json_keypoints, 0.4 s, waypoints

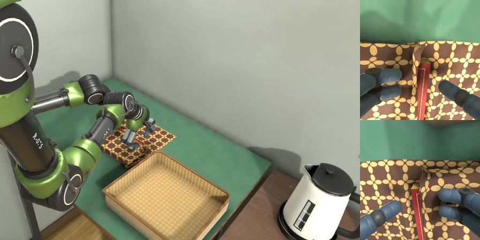R 585 -53 37, 13 0 -99, -99 -1 -13, 45, tips 0 -32 129, 12 31 131, -12 31 131. L 579 68 37, 14 1 -99, 99 1 14, 46, tips 0 32 130, 12 -31 130, -12 -31 131. Base. Camera -72 -659 806, 67 45 -59, 62 -78 10
{"right": {"points": [569.2, -53.1, 155.5, 616.9, -52.9, 40.7, 552.1, -53.5, 32.4], "thumb": [0.0, -31.7, 129.2], "index": [11.5, 30.7, 130.6], "middle": [-11.5, 30.8, 130.5]}, "left": {"points": [562.1, 67.2, 155.7, 611.7, 68.6, 41.6, 546.7, 67.7, 32.2], "thumb": [0.0, 31.9, 129.7], "index": [11.5, -30.9, 130.4], "middle": [-11.5, -30.8, 130.8]}, "base": [0.0, 0.0, 0.000]}

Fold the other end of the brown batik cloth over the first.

{"right": {"points": [610.7, -49.9, 161.8, 659.1, -49.8, 47.3, 594.1, -50.4, 38.5], "thumb": [0.0, -32.6, 128.7], "index": [11.5, 31.0, 130.2], "middle": [-11.5, 30.7, 130.6]}, "left": {"points": [606.6, 66.7, 163.5, 655.7, 67.6, 49.2, 590.5, 66.7, 40.1], "thumb": [0.0, 32.1, 129.7], "index": [11.5, -31.0, 130.3], "middle": [-11.5, -30.6, 130.9]}, "base": [-0.2, 0.0, 0.000]}
